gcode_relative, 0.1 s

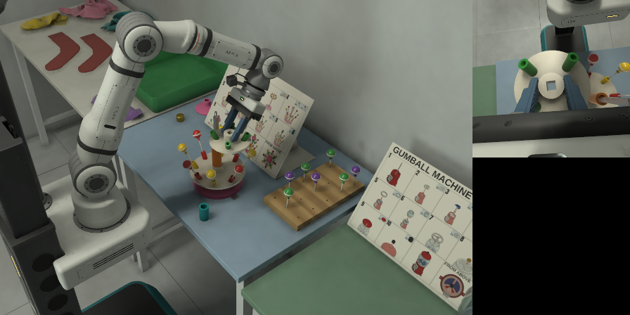R 430 -136 293, -57 2 -82, 4 100 0, 35. Base. Camera -301 -1086 1191, 48 60 -64, 78 -62 0

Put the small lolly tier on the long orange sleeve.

G91 G1 X2.0 Y9.0 Z14.0 A0.1 B0.1 C-0.2 S26.5
